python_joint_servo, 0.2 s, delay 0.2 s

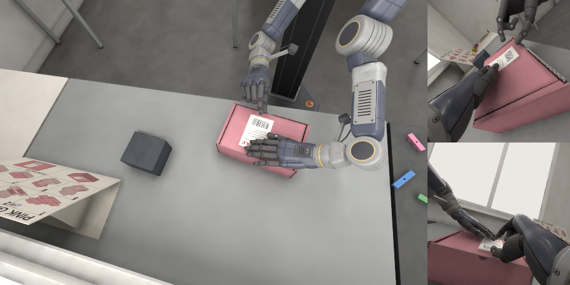R joints 77 -49 -41 90 90 -50 -119, 464 -16 113, 73 40 -55, 64 -13 76, 12, tips 16 28 124, 15 66 125, 7 44 74, -10 40 66, -21 39 59. L joints -11 43 36 43 27 -87 -103, 568 79 41, 7 -23 -97, -11 96 -24, 30, tips 56 -104 74, 27 -143 97, 4 -154 101, -15 -145 97, -39 -123 85. Torso joints 658. Base. Camera 806 44 682, -30 -25 -92, -41 91 -11
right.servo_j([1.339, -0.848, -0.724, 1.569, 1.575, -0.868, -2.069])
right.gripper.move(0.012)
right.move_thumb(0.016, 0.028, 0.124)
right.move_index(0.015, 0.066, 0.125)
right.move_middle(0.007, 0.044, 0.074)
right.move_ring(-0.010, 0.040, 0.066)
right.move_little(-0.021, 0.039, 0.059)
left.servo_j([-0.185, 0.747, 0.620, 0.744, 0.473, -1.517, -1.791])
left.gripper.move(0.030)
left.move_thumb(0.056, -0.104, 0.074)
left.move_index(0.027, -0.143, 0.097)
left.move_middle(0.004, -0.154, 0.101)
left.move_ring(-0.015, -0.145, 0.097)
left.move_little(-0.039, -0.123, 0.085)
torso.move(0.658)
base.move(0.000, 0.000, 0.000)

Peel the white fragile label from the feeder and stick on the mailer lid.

right.servo_j([1.289, -0.798, -0.710, 1.723, 1.447, -0.828, -1.809])
right.gripper.move(0.047)
right.move_thumb(0.015, 0.002, 0.124)
right.move_index(0.015, 0.092, 0.125)
left.servo_j([-0.218, 0.718, 0.601, 0.831, 0.434, -1.541, -1.719])
left.gripper.move(0.012)
left.move_index(0.025, -0.138, 0.103)
left.move_middle(-0.002, -0.137, 0.116)
left.move_ring(-0.017, -0.145, 0.098)
left.move_little(-0.039, -0.122, 0.086)
